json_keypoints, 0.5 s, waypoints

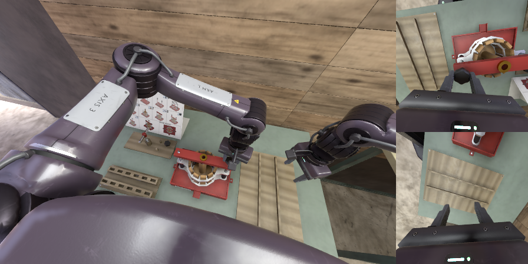R 402 -281 274, 0 0 -100, 92 38 0, 60. L 397 -51 241, 0 0 -100, 21 98 0, 36. Base. Camera 126 16 796, 56 15 -82, 26 -97 0
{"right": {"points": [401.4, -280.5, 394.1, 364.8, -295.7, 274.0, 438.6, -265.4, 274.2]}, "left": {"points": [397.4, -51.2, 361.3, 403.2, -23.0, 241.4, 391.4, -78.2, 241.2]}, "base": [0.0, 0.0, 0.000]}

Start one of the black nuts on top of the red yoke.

{"right": {"points": [401.3, -280.6, 394.1, 364.7, -295.9, 274.0, 438.5, -265.5, 274.2]}, "left": {"points": [398.9, -53.7, 350.8, 403.7, -31.0, 230.8, 393.8, -76.4, 230.8]}, "base": [0.1, -0.1, 0.000]}
